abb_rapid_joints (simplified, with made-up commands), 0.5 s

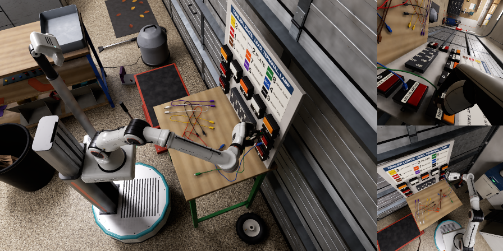R joints 19 41 65 -79 -84 26, 873 -24 353, 89 26 -37, -29 96 -1, 0, tips 22 52 176, 23 80 178, 10 64 89, -14 61 79, -31 60 73. Torso joints 578. Base. Camera 557 -707 1564, -2 53 -85, 100 -5 -5
MoveAbsJ [19.0,40.7,65.5,-79.1,-84.2,26.1], v10, fine, tool0;
g_MoveTo 0.0;
Set_thumb [21.6,52.2,176.2];
Set_index [22.7,80.4,177.7];
Set_middle [9.6,63.6,88.9];
Set_ring [-14.3,60.9,79.3];
Set_little [-31.1,59.5,72.5];
Set_torso [578.1];
Set_base [0.0,0.0,0.0];

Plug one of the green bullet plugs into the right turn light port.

MoveAbsJ [18.8,41.5,63.3,-80.7,-84.4,28.9], v20, fine, tool0;
Set_thumb [25.2,72.3,169.2];
Set_index [26.2,60.5,169.8];
Set_middle [9.5,63.6,88.9];
Set_ring [-14.8,60.7,79.5];
Set_little [-30.3,59.1,73.0];
